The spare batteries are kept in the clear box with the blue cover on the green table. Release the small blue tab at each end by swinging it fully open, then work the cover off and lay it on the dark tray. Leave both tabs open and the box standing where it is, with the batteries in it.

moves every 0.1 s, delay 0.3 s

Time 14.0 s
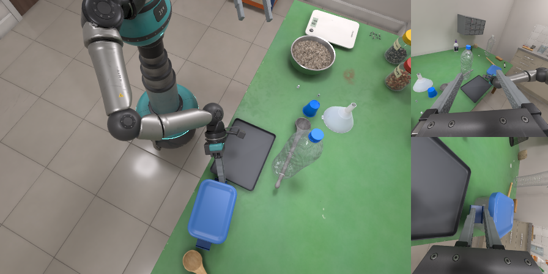C567 R518715297515559420480423440019e450657325 L537633394517529406408471475080e532657504

R499495507501500500491
R499490510502500499497
R500486507507499496500
R501483502512498494528
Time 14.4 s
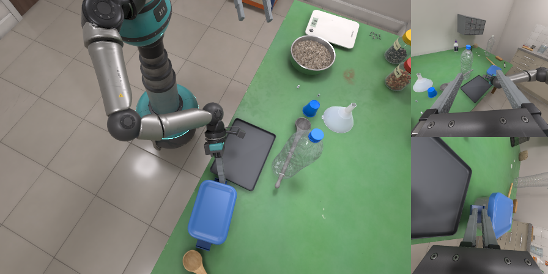C567 R518715297515559421482423439009e449657324 L537633394517529406408471475080e532657504

R501482500514498493500
R501483500515498492500
R500487496515498492500
R497491491514498492500
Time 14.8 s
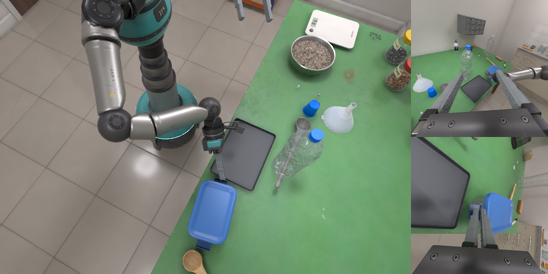C567 R518708300521567429478433429010e445653322 L537633394517529406408471475080e532657504

R496497489514498492500
R496501490513498493500
R497502492511498494500
R499502494509499495500
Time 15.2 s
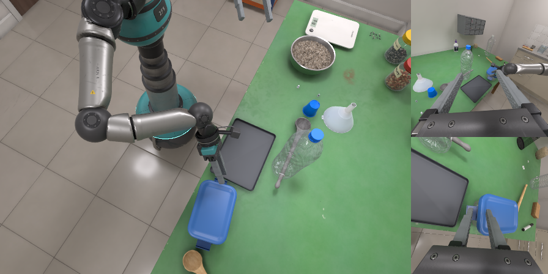C567 R517703297532578446473453416031e434646319 L537633394517529406408471475080e532657504

R499501497505500497500
hold
hold
hold
